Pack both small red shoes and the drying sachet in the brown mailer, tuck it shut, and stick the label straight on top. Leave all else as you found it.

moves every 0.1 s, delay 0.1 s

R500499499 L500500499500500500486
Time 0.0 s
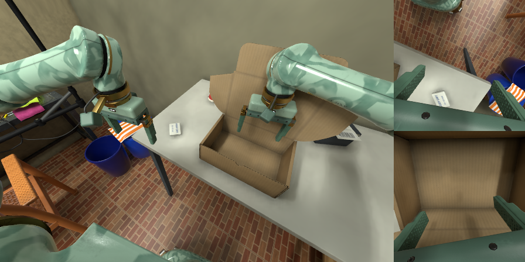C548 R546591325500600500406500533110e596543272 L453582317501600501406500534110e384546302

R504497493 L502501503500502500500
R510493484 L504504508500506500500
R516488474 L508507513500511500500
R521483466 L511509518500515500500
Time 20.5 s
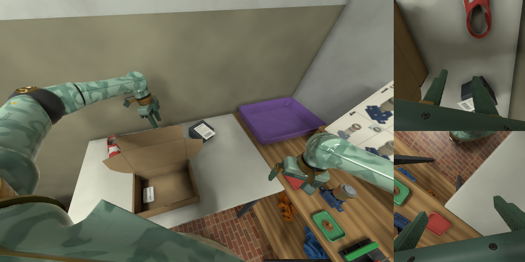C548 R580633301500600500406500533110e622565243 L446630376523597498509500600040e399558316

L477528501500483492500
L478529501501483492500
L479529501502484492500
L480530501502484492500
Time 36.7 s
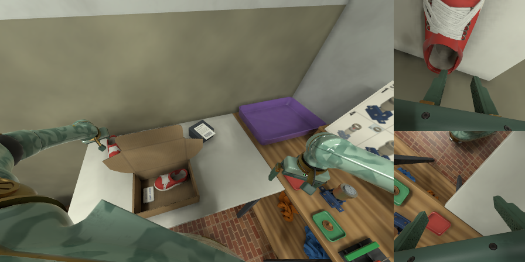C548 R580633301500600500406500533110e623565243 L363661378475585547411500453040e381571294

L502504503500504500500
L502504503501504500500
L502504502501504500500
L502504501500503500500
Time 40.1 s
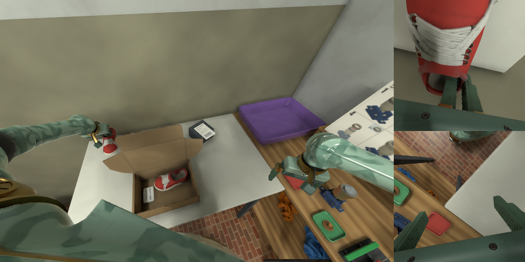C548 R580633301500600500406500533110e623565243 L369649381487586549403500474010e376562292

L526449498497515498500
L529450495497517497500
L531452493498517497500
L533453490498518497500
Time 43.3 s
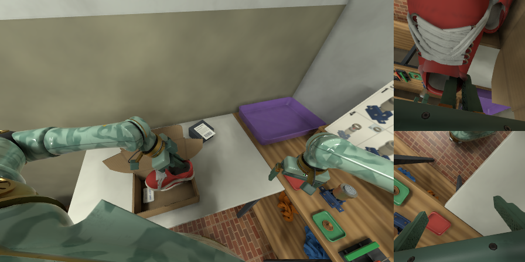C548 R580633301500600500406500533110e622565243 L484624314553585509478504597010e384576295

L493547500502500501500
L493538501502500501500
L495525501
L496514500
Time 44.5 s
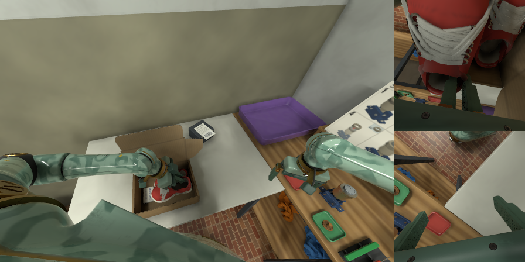C548 R580633301500600500406500533110e623565243 L482654314552585512478500597010e387587288

L499531499
L499523499
L500516499
L500512500
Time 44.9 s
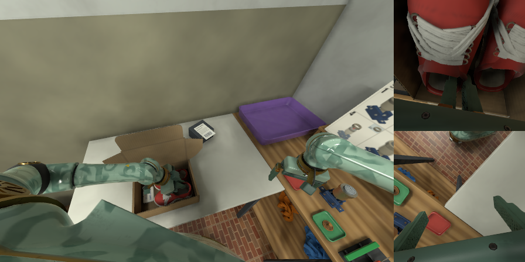C548 R580633301500600500406500533110e623565243 L482666313552585512477500597010e390592286

L499509500
L499505500
hold
hold
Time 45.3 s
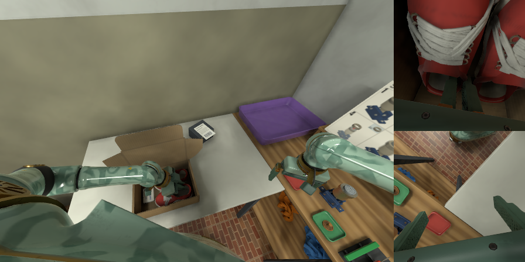C548 R580633301500600500406500533110e623565243 L482670314552585512477500597010e391593286

L500499499
L500500499500500500514
hold
L500499500
hold
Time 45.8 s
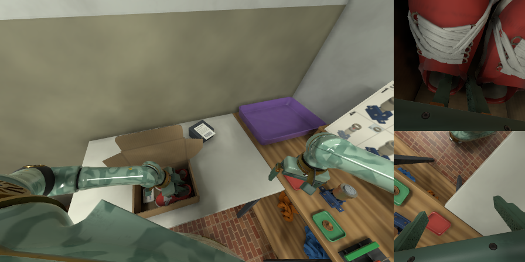C548 R580633301500600500406500533110e622565243 L482670313552585512477500597024e391593286

L500497500
L500487500
L500473500
L500459500
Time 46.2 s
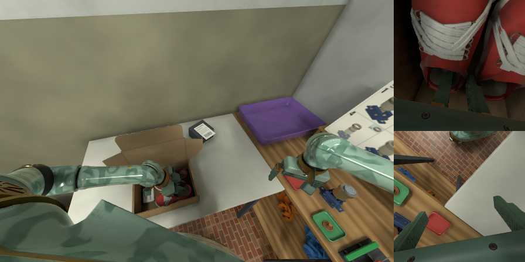C548 R580633301500600500406500533110e622565243 L482666314552585512477500597024e389590286

L500450500
L500447500
L501448501
L501458501
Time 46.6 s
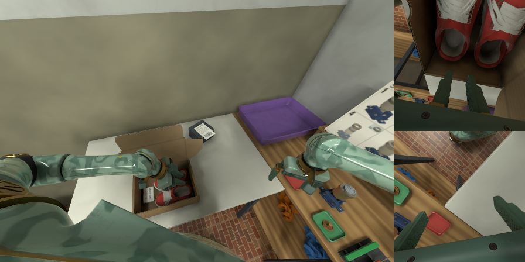C548 R580633301500600500406500533110e622565243 L482644314552585512477500597024e384581290

L500470500
L500484500
hold
hold
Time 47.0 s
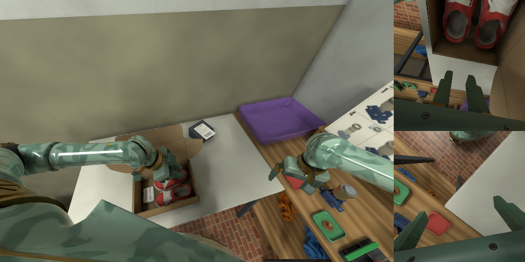C548 R580633301500600500406500533110e622565243 L482634314552585512477500597024e383577292

hold
B499500503
B497499512
L500499499 B494498525
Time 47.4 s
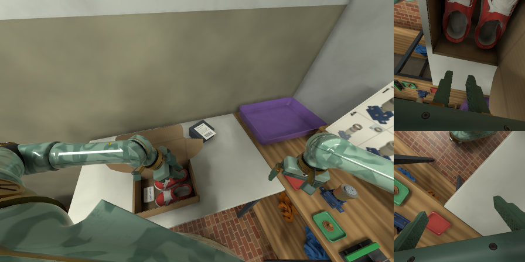C548 R580633301500600500406500533110e622565243 L482634314552585512477500597024e383577292

B491497538
B487496550
B485494560
B483493567
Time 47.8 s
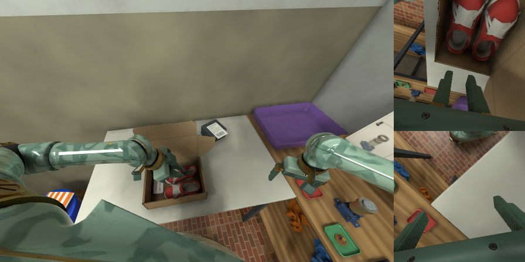C548 R580633301500600500406500533110e623565243 L482633314552585512477500597024e384577292

B482493572
B481493576
B481493576
B482493573
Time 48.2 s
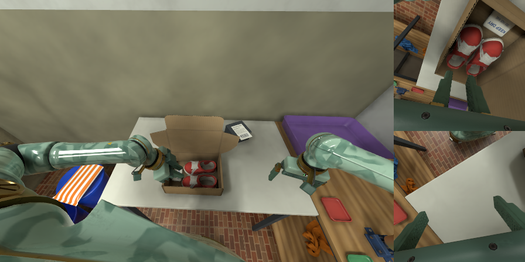C548 R580633301500600500406500533110e623565243 L482633314552585512477500597024e384577292

B483494568
B485495561
B487496551
B490496540
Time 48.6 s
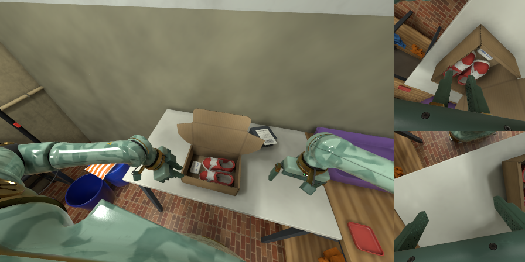C548 R580633301500600500406500533110e623565243 L482633314552585512477500597024e383577292

B493497527
B497499514
hold
hold
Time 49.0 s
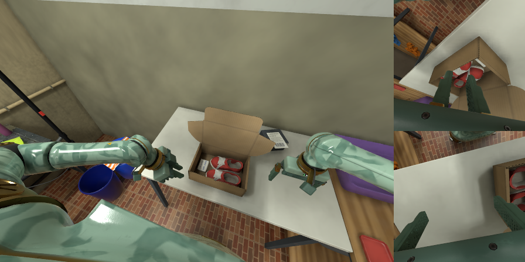C548 R580633301500600500406500533110e622565243 L482633314552585512477500597024e383577292

hold
hold
hold
hold
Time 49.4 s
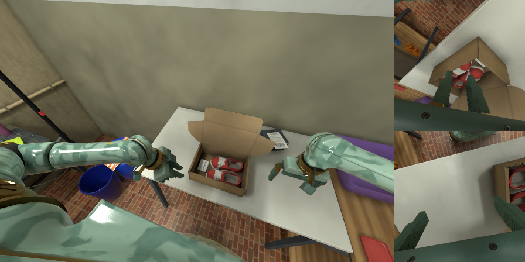C548 R580633301500600500406500533110e622565243 L482633314552585512477500597024e383577292

R500498503501496500460 L501495512501501500511
R501496507502492501460 L502489524502503501500
R502494511503488502460 L503484535502506501500
R502492514503484502460 L504481543502508502500
